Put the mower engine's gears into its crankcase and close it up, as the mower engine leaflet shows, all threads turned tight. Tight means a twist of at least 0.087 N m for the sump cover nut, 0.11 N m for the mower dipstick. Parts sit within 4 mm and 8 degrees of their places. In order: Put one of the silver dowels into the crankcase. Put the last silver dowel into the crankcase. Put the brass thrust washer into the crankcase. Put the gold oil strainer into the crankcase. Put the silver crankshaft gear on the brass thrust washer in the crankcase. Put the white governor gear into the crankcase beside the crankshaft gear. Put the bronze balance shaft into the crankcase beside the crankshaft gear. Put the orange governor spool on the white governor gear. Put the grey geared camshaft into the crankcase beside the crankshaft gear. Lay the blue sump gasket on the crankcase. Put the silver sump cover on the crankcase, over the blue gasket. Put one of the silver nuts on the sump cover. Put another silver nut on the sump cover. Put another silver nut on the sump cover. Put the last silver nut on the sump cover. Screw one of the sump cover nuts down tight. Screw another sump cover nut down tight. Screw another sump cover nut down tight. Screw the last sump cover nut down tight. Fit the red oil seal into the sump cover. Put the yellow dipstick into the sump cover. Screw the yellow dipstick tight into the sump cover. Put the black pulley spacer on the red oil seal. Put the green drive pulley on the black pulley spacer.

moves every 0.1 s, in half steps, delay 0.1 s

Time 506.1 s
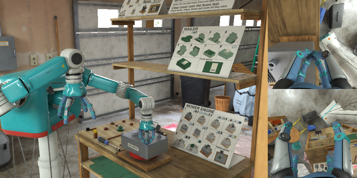C512 R445574494500600500532500595126t500427623i572500623m500572623r428500623e389550460 L515645594499600500478500402001t500507622i507500622m500493622r492500622e485586659

L498510502500612500500t500492495i487500492m500513492r513500492e502490502
L498510502500612500500i486500491m500515491r515500491e504488499
L500510502500614500500t500491495i485500491
L500510502500614500500
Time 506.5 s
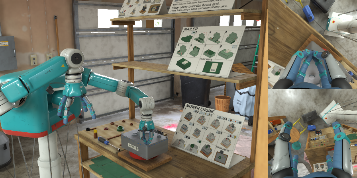C512 R445574494501600500532500595126t500427623i572500623m500572623r428500623e389550460 L515645594499600500413499451000t500506622i507500622m500493622r492500622e486583659

L500510500500612500500t500491495
L500510500500612500500
L500510500500612498500
L500510500500612498500e502492500
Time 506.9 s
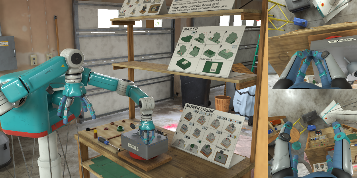C512 R445574494501600500532500595126t500427623i572500623m500572623r428500623e389550460 L515645594499600500405499532000t500506622i507500622m500493622r492500622e486582659

L500510500500612500500e503490495
L500510500500612500500
L500510500500614500500
L500510500500614500500
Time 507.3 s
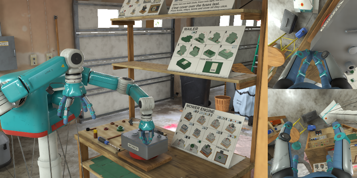C512 R445574494501600500532500595126t500427623i572500623m500572623r428500623e389550460 L515645594499600500460500592000t500506622i507500622m500493622r492500622e487579659

L500510498500612500500
L500510498500612498500
L500510498500612498500e501494496
L500510498500612500500
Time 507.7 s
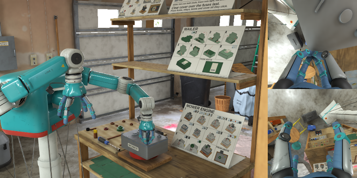C512 R445574494501600500532500595126t500427623i572500623m500572623r428500623e389550460 L515645594499600500542501591000t500506622i507500622m500493622r492500622e487579659

L500510498500614500500
L498510498500614498500
L498512498500614498500
L498512498500612500500
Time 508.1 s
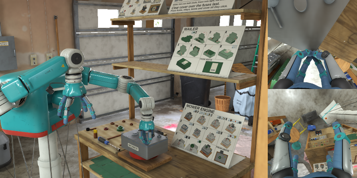C512 R445574494501600500532500595126t500427623i572500623m500572623r428500623e389550460 L515645594499600500596501530000t500506622i507500622m500493622r492500622e487577659

L498512498500612500500e501498494
L498512498500614500500e500496498
L498512498500614500500e499502496
L498512498500604500500e499504496
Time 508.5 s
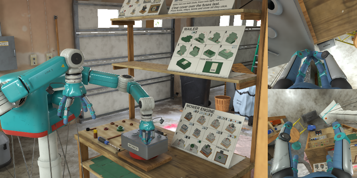C512 R445574494501600500532500595126t500427623i572500623m500572623r428500623e389550460 L516645594499600500586501448000t500506622i507500622m500493622r492500622e488575658

L498512500500566500500
hold
L498512500500506500500
hold
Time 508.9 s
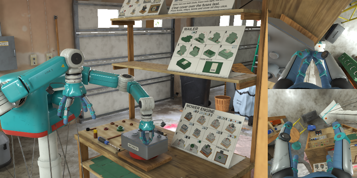C512 R445574494501600500532500595126t500427623i572500623m500572623r428500623e389550460 L516645594499600500551501414000t500506622i507500622m500493622r492500622e488575658

hold
Lt500492495
Lt500496497i491500494m500509494r510500494
Lt500504500i501500499m500499499r499500499
Lt500510501i509500501m500491501r492500501
L498510500t500510502i510500502m500490502r490500502
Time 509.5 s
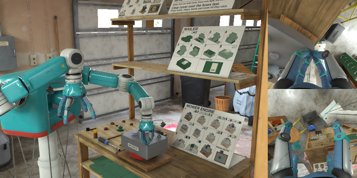C512 R445574494501600500532500595126t500427623i572500623m500572623r428500623e389550460 L516646594500600500550500413002t500508622i507500621m500493621r492500622e488575658

Lt500507501i511500503m500489502r490500502
Li508500502
Lt500501500i508500502m500493502r498500500
L498500502500492500500m500494502
